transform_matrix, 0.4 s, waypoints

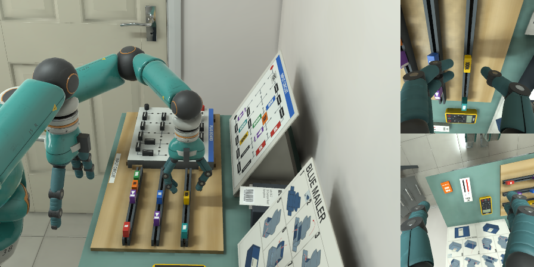R 372 -146 305, 0 0 -100, 0 100 0, 126, tips 0 -75 146, 12 74 147, -12 74 147. L 523 213 83, 0 -1 -100, 99 16 0, 46, tips 0 32 145, 12 -31 146, -12 -31 146. Base. Camera 730 -906 931, -13 84 -52, 99 16 2
right matrix: -1.000 0.001 0.000 0.372 0.001 1.000 0.000 -0.146 0.000 0.000 -1.000 0.305; gripper: 0.126; thumb: 0.000 -0.075 0.146; index: 0.012 0.074 0.147; middle: -0.012 0.074 0.147
left matrix: -0.162 0.987 0.000 0.523 0.987 0.162 -0.007 0.213 -0.007 -0.001 -1.000 0.083; gripper: 0.046; thumb: 0.000 0.032 0.145; index: 0.012 -0.031 0.146; middle: -0.012 -0.031 0.146
base: 0.000 0.000 0.000

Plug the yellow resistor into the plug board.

right matrix: -1.000 0.001 0.000 0.372 0.001 1.000 0.000 -0.146 0.000 0.000 -1.000 0.304
left matrix: -0.144 0.990 0.008 0.524 0.989 0.144 -0.011 0.212 -0.012 0.006 -1.000 0.082; index: 0.012 -0.030 0.146; middle: -0.012 -0.030 0.146
